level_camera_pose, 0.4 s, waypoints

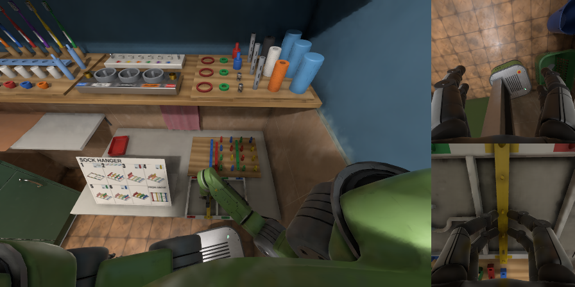R -36 823 234, -2 100 1, -100 -2 0, 12, tips 19 -14 145, 18 14 146, -18 13 145, -18 -14 146. L -441 781 -110, 0 100 0, 23 0 97, 126, tips 18 74 147, 18 -74 147, -18 -74 147, -18 74 147. Base. Head -12 54. Camera 1652, 0 81 58, 100 0 0
R491706309498600501400498500012t500500500i500500500m500500500r500500500 L390695223500600500523500597126t500500500i500500500m500500500r500500500 B500500500 E500500

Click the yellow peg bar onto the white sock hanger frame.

R491702309498600501400498500017t500497500i500503501m500503501r500498500 L390695222
